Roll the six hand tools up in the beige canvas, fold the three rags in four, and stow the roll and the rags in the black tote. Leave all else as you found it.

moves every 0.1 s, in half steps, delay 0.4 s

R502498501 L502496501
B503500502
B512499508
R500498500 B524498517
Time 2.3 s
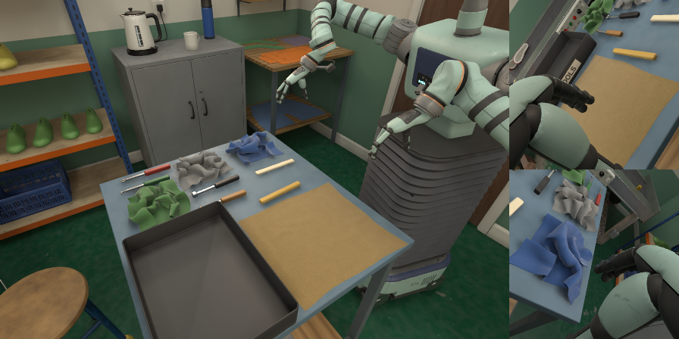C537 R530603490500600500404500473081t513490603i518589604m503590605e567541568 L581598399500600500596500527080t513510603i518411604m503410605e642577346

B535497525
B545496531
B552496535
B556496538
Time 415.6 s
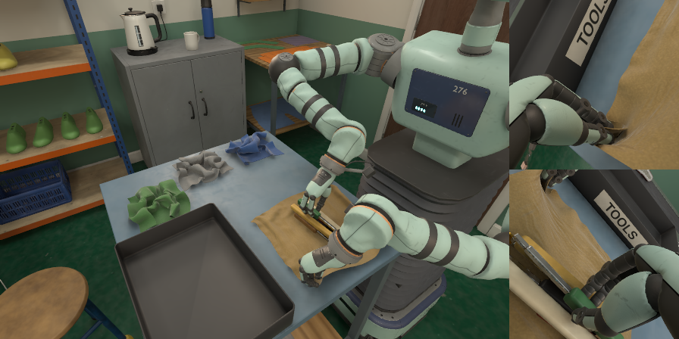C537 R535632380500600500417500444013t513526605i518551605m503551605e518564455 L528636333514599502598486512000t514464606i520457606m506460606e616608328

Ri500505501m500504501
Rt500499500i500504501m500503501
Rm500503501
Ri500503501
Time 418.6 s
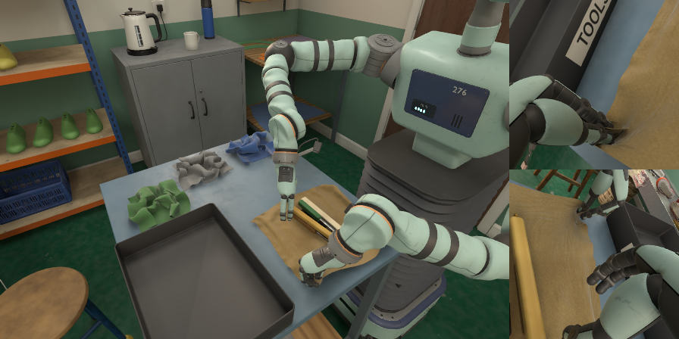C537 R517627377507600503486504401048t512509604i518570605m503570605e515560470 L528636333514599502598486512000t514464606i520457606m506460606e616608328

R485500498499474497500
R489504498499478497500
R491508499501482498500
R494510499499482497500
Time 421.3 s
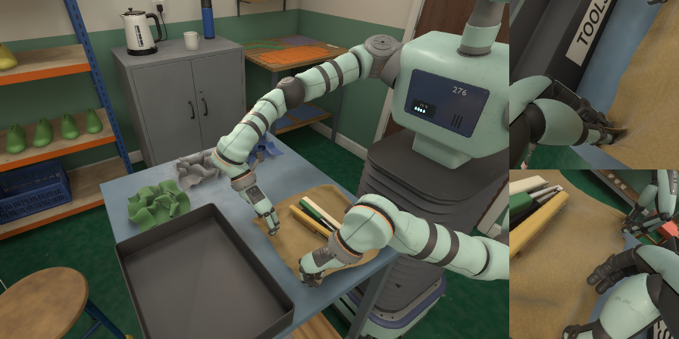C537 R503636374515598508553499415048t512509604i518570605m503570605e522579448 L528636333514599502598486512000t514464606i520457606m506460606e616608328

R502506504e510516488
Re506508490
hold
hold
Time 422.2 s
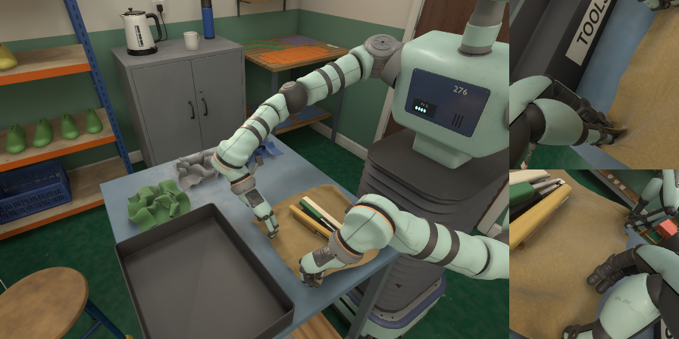C537 R503639374515599508553498415048t512509604i518570605m504569604e524582447 L528636333514599502598486512000t514464606i520457606m506460606e616608328

R507504497t500504500i500495500m500496501
R506504499t500504500i500495500m500496501
R506504499t500504500i500495500m499497501
R506504499t500505500i500495500m499496501
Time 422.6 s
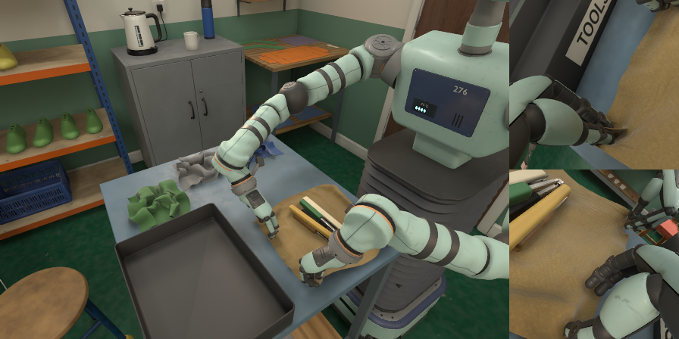C537 R504639373515599508553499415037t513514605i518563605m504564604e525582445 L528636333514599502598486512000t514464606i520457606m506460606e616608328

R506504499t500505500i500495500
R506504499t500505500i500495500m500497501
R506504499t499505500i500494500m500497501
R504504498t499505500i500494500m500497501
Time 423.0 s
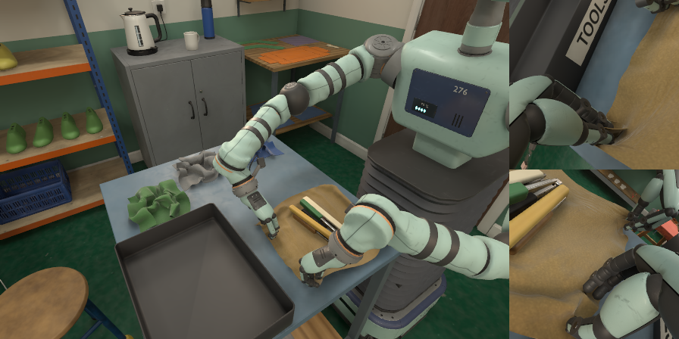C537 R504639372515599508553499415028t513518605i518557605m504559604e525582444 L528636333514599502598486512000t514464606i520457606m506460606e616608328

R507504497t499505500i500494500m500497501
R507504497t499506500i500494500m500497501
R506504499t500506500i500494500m500497501
R504504500t499507500i500493499m500497501
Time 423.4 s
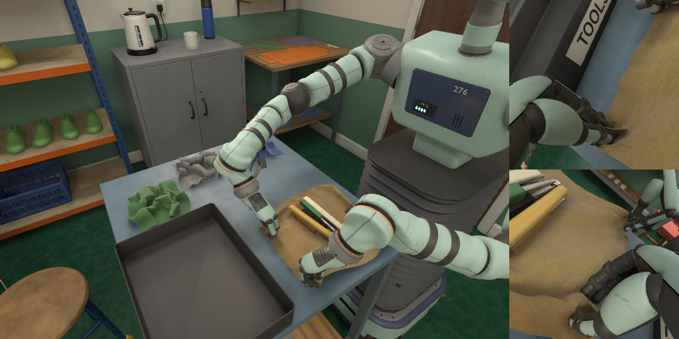C537 R505639371515599508553499415017t513523605i518550606m504554604e526582443 L528636333514599502598486512000t514464606i520457606m506460606e616608328

Rt499507499i500494498m500497501
R503502502t499508499m500496501
Rt499504499i500497499m500496501
Ri500499500m500496501
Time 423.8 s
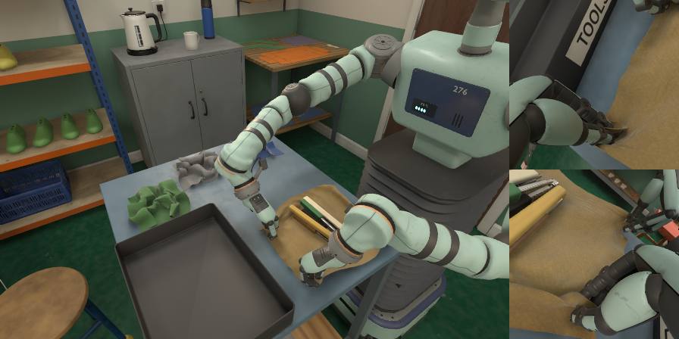C537 R505639370515599508553499415008t513527605i518545606m504550604e526582443 L528636333514599502598486512000t514464606i520457606m506460606e616608328

Rm500496501
Rm500496501
Rt500505499i499497499
Rt501514496i498492497m500499499
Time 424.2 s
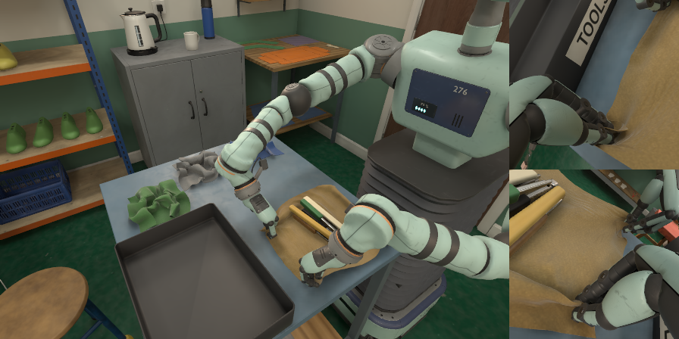C537 R506639370515599508553499415001t513529606i518540605m504544605e526582442 L528636333514599502598486512000t514464606i520457606m506460606e616608328

Rt502524491i497486493m500497497
R501502506t503530487i497482491m500494496 L502496501
R504496505499500502500 L503490502500502504500
R507488507496500507500 L506484506499502506500
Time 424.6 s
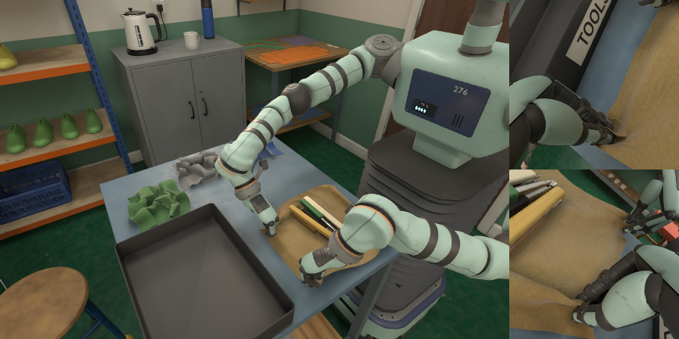C537 R506639370515599508553499415000t513528606i518541605m504540605e526582442 L528636333514599502598486512000t514464606i520457606m506460606e616608328

R510476511494500510500 L509476508499504509500
R512466515493500512500t502522491i497487493m501497498 L511468512500506512500
R517462515489500517500t502519493i498488495m501498499 L517460515499506516500
R519460519487500520500t502517494i498489495 L520458517498508518500
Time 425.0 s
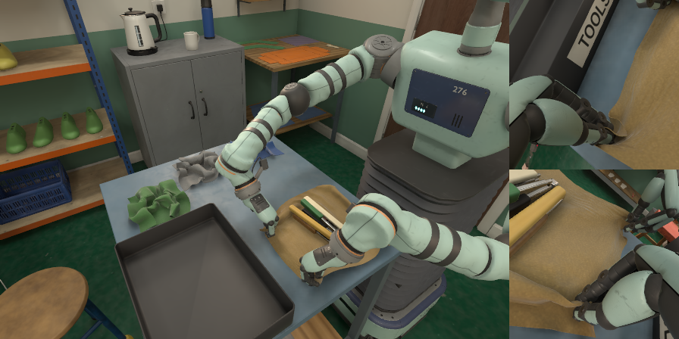C537 R506639370514599508553499415000t512530605i519540605m503539604e525582444 L528635333512599501599488512000t514464606i520457606m506460606e617608328

R522460521487500520500t502519493i498487494 L525458520499510521500
R525464525486500522500t503521492i500485493m501496498e484476559 L529462525501512522500
R528468527486500522500t504524490i501484492m501495497 L531464526501512522500
R528470527486500522500t503526489i498483491m501494497 L532466527501512522500
